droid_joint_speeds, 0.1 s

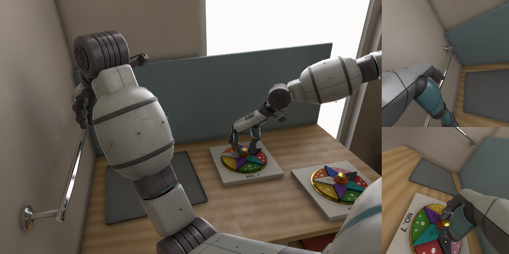R joints 84 79 -101 105 89 -30 -12, 589 -430 75, 0 1 -100, 82 57 1, 18, tips 20 37 153, 34 72 155, 9 78 154. L joints 54 -10 -6 106 -10 -115 3, 722 70 361, 0 0 -100, -100 0 0, 119, tips 21 14 152, 30 -130 154, 6 -130 154. Torso joints 562. Base. Camera 104 377 723, 60 -63 -50, -74 -67 -5

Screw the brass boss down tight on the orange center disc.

[-0.13, 0.05, 0.08, 0.28, -1.61, -0.11, 2.13, 0.97, 0.000, 0.000, 0.000, 0.000, 0.000, 0.000, 0.000, 0.000, 0.000, 0.00, 0.00, 0.00, 0.01, 0.00, -0.01, 0.00, 0.00, 0.000, 0.000, 0.000, 0.000, 0.000, 0.000, 0.000, 0.000, 0.000, 0.000, 0.000, 0.000, 0.00]
